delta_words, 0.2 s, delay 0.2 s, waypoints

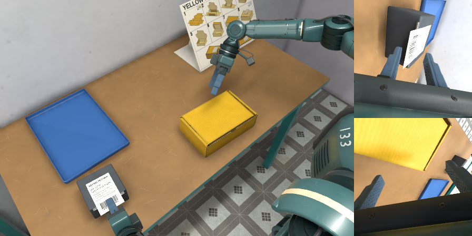R 127 723 722, -35 80 -49, -5 -54 -84, 110. L -186 787 303, -48 44 75, -24 -90 38, 40. Base. Camera 879, 0 78 63, 100 1 0

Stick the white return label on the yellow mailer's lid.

R right 0 L left 3 down 1 away 3 tipaway 0 B500500500
